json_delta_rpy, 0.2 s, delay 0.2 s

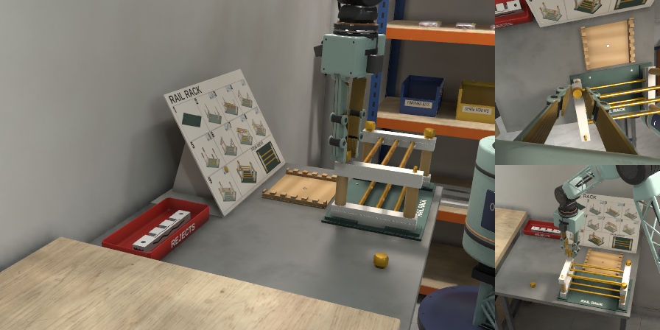R 719 -176 971, 0 0 -100, -100 -6 0, 37. Base. Camera 1700 452 1316, -69 -65 -32, -69 72 3

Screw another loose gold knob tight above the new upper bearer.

{"arm": {"rotation": {"roll": 0.0, "pitch": 0.0, "yaw": 17.8}}}
